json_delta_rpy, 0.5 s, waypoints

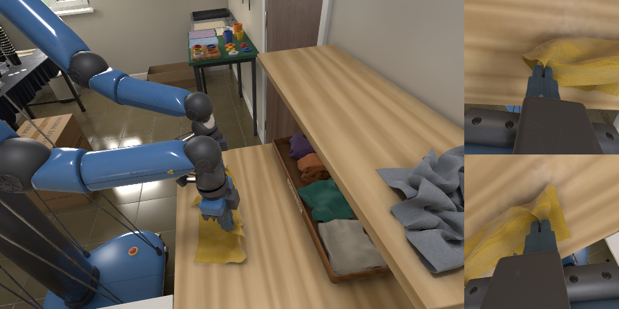R 587 -226 133, 12 -5 -99, -40 -92 -1, 2. L 588 -25 133, 14 0 -99, -12 -99 -2, 2. Base. Camera 590 -596 668, 5 76 -65, 99 -13 -8

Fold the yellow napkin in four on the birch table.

{"right": {"position": {"x": -30.8, "y": 1.6, "z": -35.4}, "rotation": {"roll": 0.8, "pitch": 1.3, "yaw": 6.0}, "grip": 0.04}, "left": {"position": {"x": -31.8, "y": 0.9, "z": -35.8}, "rotation": {"roll": -0.5, "pitch": 1.7, "yaw": 6.9}, "grip": 0.00}, "base": {"forward": -0.1, "left": 0.0, "turn_left": 0.0}}
